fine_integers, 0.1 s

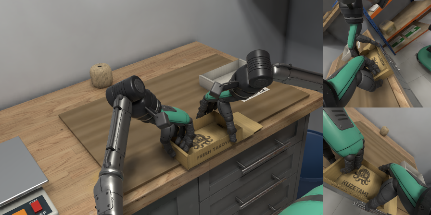R 547 -52 44, 0 6 -100, 100 0 1, 96, tips 15 -15 122, 21 110 123, 4 107 124, -13 106 122, -28 102 103. L 539 73 40, 0 -1 -100, 0 100 -1, 21, tips 15 -29 124, 21 -65 125, 4 -66 126, -12 -64 122, -27 -67 109. Base. Camera -21 443 583, 73 -43 -53, -56 -83 -9
54706,-5233,4378,-21879,-21947,-758,9600,1530,-1469,12189,2137,10998,12252,387,10663,12445,-1286,10582,12188,-2801,10176,10314,53943,7338,4012,53,31413,-130,2085,1488,-2949,12419,2107,-6472,12537,400,-6598,12571,-1243,-6432,12194,-2716,-6704,10919,0,0,0

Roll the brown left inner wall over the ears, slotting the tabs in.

54643,-5211,4047,-21835,-21901,-608,9277,1508,-717,12418,2122,10567,12420,387,10514,12490,-1282,10378,12242,-2803,10243,10326,53979,7714,3674,53,31436,1469,1927,1476,-2973,12390,2107,-6361,12537,400,-6398,12571,-1245,-6427,12196,-2753,-6679,10917,-12,-2,2
